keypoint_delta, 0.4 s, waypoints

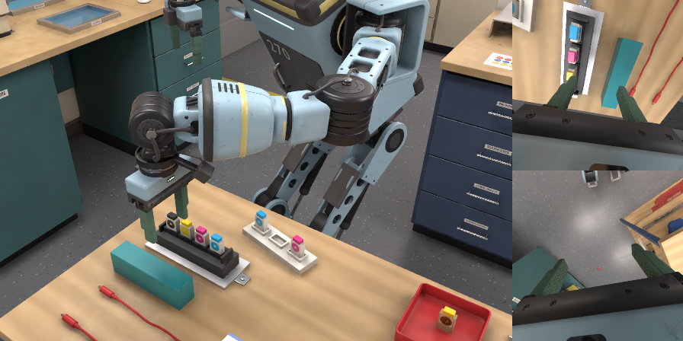R -176 514 1273, 0 100 0, 53 0 -85, 110. L -159 613 728, 1 100 0, -59 1 -81, 68. Camera 724, 0 57 82, 100 0 0

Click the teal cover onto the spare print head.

R500500500500500500500500500 L474519460499499499499499499
